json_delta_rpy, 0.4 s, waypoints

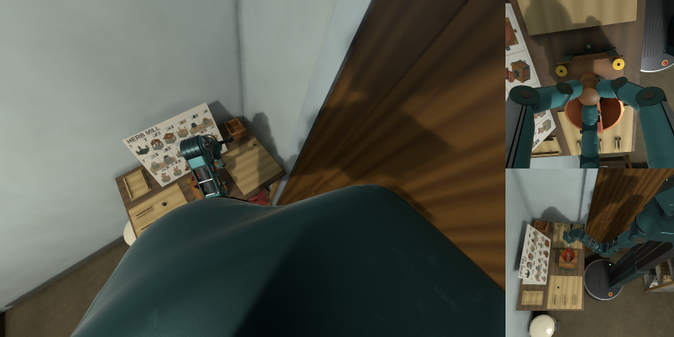R 461 -90 1042, 1 -3 -100, -81 59 -2, 19, tips 0 -18 151, 15 9 151, -15 9 151. Base. Camera 83 -34 1681, 38 -25 -89, -55 -84 0

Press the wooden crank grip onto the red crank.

{"arm": {"position": {"x": 1.6, "y": -2.9, "z": -8.2}, "rotation": {"roll": 2.8, "pitch": 0.3, "yaw": 0.0}, "grip": 0.02, "thumb": {"thumb_x": 0.0, "thumb_y": 19.4, "thumb_z": -10.3}, "index": {"index_x": -25.2, "index_y": -14.1, "index_z": -17.2}, "middle": {"middle_x": 25.1, "middle_y": -14.1, "middle_z": -17.1}}, "base": {"forward": 0.9, "left": 0.0, "turn_left": 0.0}}
